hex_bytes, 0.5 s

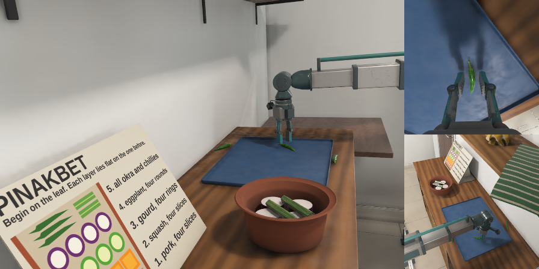R 294 409 1343, 0 100 0, 91 0 42, 31. Base. Camera 447, -2 26 96, 100 8 0

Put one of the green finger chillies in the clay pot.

801800877800800800AD2800800800
